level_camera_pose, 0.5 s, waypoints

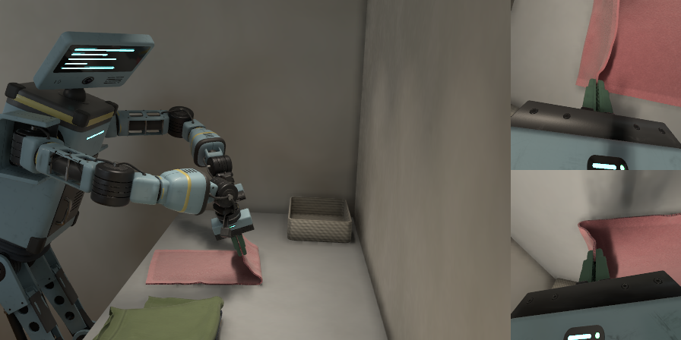R -24 581 1710, 28 90 33, -95 31 -6, 3. L -50 577 1983, 30 83 -47, -95 32 -4, 3. Base. Camera 682, 1 20 98, 100 -3 0
R494645678528590533405531494003 L488644746530583453405532496003 B500500500

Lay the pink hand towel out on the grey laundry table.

R479654677538586533409542495002 L473654745540580455409542496000
